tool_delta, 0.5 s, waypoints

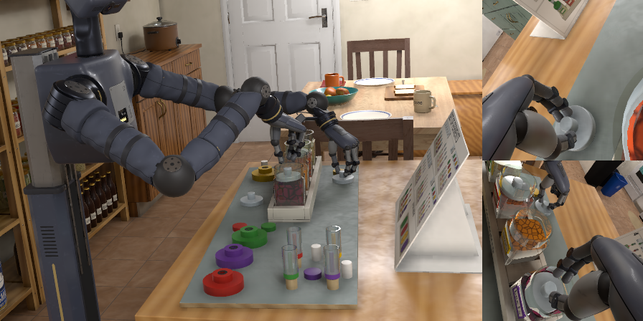R 80 496 1725, -3 100 4, 80 0 60, 18, tips 14 29 124, 23 62 126, 6 62 125, -10 43 56, -22 41 51. L 258 623 1971, -1 100 0, -70 0 71, 19, tips 15 -29 124, 24 -63 125, 7 -63 125, -10 -40 66, -22 -39 59. Base. Camera 669, -2 28 96, 100 8 0

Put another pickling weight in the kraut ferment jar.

R592491525500500500516t500493500i500509500m500509500r500496507l500498505 L500500500500499501481t502484495i499509497m499509497r500500497l501499498 B500500500
